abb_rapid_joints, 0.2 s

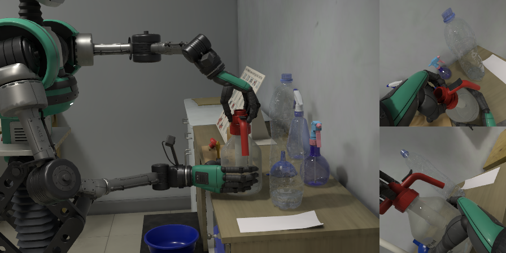R joints 15 19 -48 87 105 52 10, 560 -75 933, 87 49 0, 49 -87 1, 96, tips 15 -16 119, 21 113 120, 4 113 121, -13 112 118, -28 109 98. L joints 90 10 -88 80 52 -78 73, 563 -75 1068, 2 -2 -100, -100 1 -2, 33, tips 3 -26 122, 25 -71 125, 5 -76 126, -12 -66 122, -28 -68 110. Torso joints 339. Base. Camera 363 -1371 1331, 5 98 -21, 100 -6 -5
T_ROB_R: MoveAbsJ [14.6,19.0,-48.1,87.3,105.4,52.0,9.7], vmax, fine, tool0;
T_ROB_R: g_MoveTo 96.0;
T_ROB_R: Set_thumb [14.9,-16.4,119.5];
T_ROB_R: Set_index [20.8,112.7,120.0];
T_ROB_R: Set_middle [3.7,112.8,120.8];
T_ROB_R: Set_ring [-12.5,112.1,118.5];
T_ROB_R: Set_little [-28.1,109.3,98.3];
T_ROB_L: MoveAbsJ [90.5,9.9,-87.9,79.6,52.3,-77.6,72.9], vmax, fine, tool0;
T_ROB_L: g_MoveTo 32.6;
T_ROB_L: Set_thumb [3.5,-25.6,122.1];
T_ROB_L: Set_index [25.5,-70.6,125.2];
T_ROB_L: Set_middle [5.1,-75.9,125.6];
T_ROB_L: Set_ring [-12.5,-65.6,121.7];
T_ROB_L: Set_little [-27.6,-67.7,109.5];
Set_torso [339.4];
Set_base [0.0,0.0,0.0];

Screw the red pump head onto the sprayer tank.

T_ROB_R: MoveAbsJ [14.7,19.2,-48.1,87.3,105.6,51.8,9.8], vmax, fine, tool0;
T_ROB_R: Set_thumb [14.8,-15.9,119.6];
T_ROB_R: Set_index [20.8,113.6,118.7];
T_ROB_R: Set_middle [3.7,114.3,120.1];
T_ROB_R: Set_ring [-12.5,113.5,117.7];
T_ROB_R: Set_little [-28.0,110.6,97.5];
T_ROB_L: MoveAbsJ [89.9,9.7,-88.0,78.7,53.2,-77.1,71.6], vmax, fine, tool0;
T_ROB_L: g_MoveTo 17.6;
T_ROB_L: Set_thumb [9.5,-59.6,109.1];
T_ROB_L: Set_index [21.0,-49.8,119.3];
T_ROB_L: Set_middle [5.1,-56.9,119.6];
T_ROB_L: Set_ring [-12.5,-65.9,121.7];
T_ROB_L: Set_little [-27.5,-68.0,109.5];
Set_base [0.0,-0.1,0.0];
